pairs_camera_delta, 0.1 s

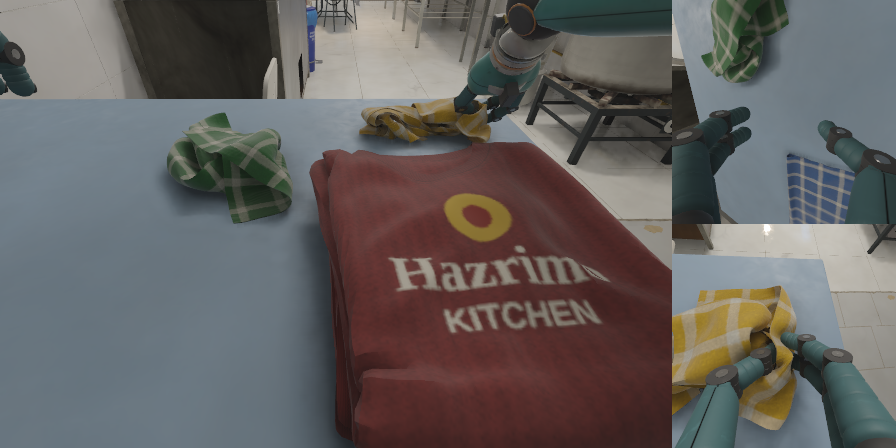R 246 -191 565, 14 16 98, 99 -8 -13, 0, tips 0 -10 146, 12 4 148, -12 6 147. L -254 -70 232, 0 37 93, -1 93 -37, 69, tips 0 44 146, 12 -42 147, -12 -42 146. Base. Head 0 40. Camera 1055, 0 -76 -64

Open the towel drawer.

R: position x=+0 y=-11 z=-9 rotation rx=+0.1 ry=+0.0 rz=+0.0 grip=+1 thumb thumb_x=+0 thumb_y=+27 thumb_z=-16 index index_x=+0 index_y=-22 index_z=-12 middle middle_x=+0 middle_y=-21 middle_z=-11 | L: position x=+0 y=+0 z=+0 grip=+1 thumb thumb_x=+0 thumb_y=-1 thumb_z=+0 middle middle_x=+0 middle_y=+0 middle_z=+0 | base forward=+0 left=+0 turn_left=+0.0
